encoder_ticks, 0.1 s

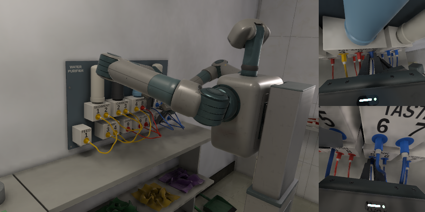R joints 102 38 -120 122 -132 64 -79, 637 -168 107, 58 5 -81, 0 -100 -6, 12. L joints 103 18 -102 105 -109 55 -78, 642 -91 220, 44 -39 -81, -1 -90 43, 14. Torso joints 728. Camera -341 968 590, 63 -74 -25, -75 -66 6
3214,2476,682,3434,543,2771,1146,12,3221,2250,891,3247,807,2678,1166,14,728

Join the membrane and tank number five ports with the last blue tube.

3199,2467,683,3389,502,2758,1145,0,3214,2245,884,3219,770,2673,1172,0,728
